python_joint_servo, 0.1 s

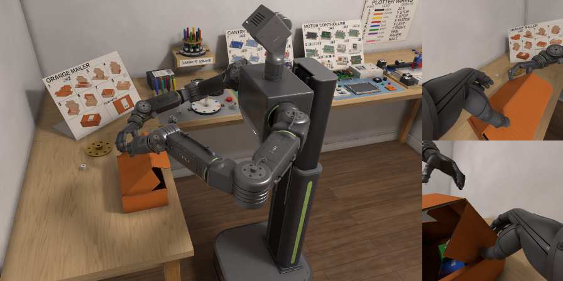R joints 39 47 -44 91 118 -35 -27, 565 -120 956, 1 75 -66, 77 41 49, 39, tips 13 14 105, 18 66 106, 4 66 105, -11 66 102, -23 68 92. L joints 92 50 -89 111 88 -40 46, 515 48 1064, -14 -50 -85, -90 43 -10, 71, tips 12 3 104, 18 -81 105, 4 -82 105, -11 -82 102, -23 -79 90. Torso joints 718. Base. Camera 562 1018 1769, -22 -79 -57, -96 27 1
right.servo_j([0.683, 0.816, -0.776, 1.587, 2.068, -0.619, -0.479])
right.gripper.move(0.039)
right.move_thumb(0.013, 0.014, 0.105)
right.move_index(0.018, 0.066, 0.106)
right.move_middle(0.004, 0.066, 0.105)
right.move_ring(-0.011, 0.066, 0.102)
right.move_little(-0.023, 0.068, 0.092)
left.servo_j([1.606, 0.876, -1.548, 1.936, 1.532, -0.706, 0.806])
left.gripper.move(0.071)
left.move_thumb(0.012, 0.003, 0.104)
left.move_index(0.018, -0.081, 0.105)
left.move_middle(0.004, -0.082, 0.105)
left.move_ring(-0.011, -0.082, 0.102)
left.move_little(-0.023, -0.079, 0.090)
torso.move(0.718)
base.move(0.000, 0.000, 0.000)

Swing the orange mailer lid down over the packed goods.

right.servo_j([0.682, 0.816, -0.777, 1.587, 2.067, -0.618, -0.479])
right.move_thumb(0.013, 0.014, 0.104)
right.move_index(0.017, 0.065, 0.105)
right.move_middle(0.003, 0.065, 0.105)
left.servo_j([1.609, 0.694, -1.585, 2.003, 1.139, -0.785, 1.287])
left.move_thumb(0.013, 0.002, 0.104)
left.move_little(-0.024, -0.082, 0.089)
